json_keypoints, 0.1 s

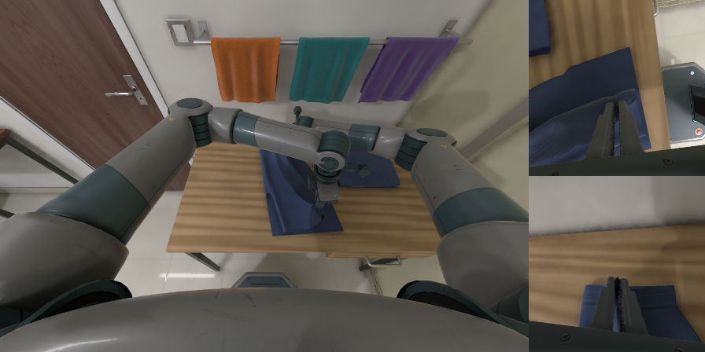R 792 -71 868, 59 29 -75, 1 -94 -35, 8. L 404 -189 938, 1 -15 -99, -100 0 -1, 8. Base. Head 0 54. Camera 129 -2 1483, 58 0 -82, 0 -100 0
{"right": {"points": [721.2, -105.9, 957.9, 792.1, -58.2, 872.5, 792.4, -84.5, 862.7]}, "left": {"points": [403.3, -171.7, 1056.2, 390.2, -189.0, 937.4, 418.0, -189.1, 937.6]}, "base": [0.0, 0.0, 0.000], "head": [0.001, 0.951]}

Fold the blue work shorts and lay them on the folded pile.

{"right": {"points": [719.9, -91.9, 967.0, 791.1, -47.6, 880.3, 791.7, -70.4, 872.5]}, "left": {"points": [401.8, -144.2, 1079.4, 388.6, -161.0, 960.5, 415.7, -161.1, 960.6]}, "head": [0.001, 0.950]}
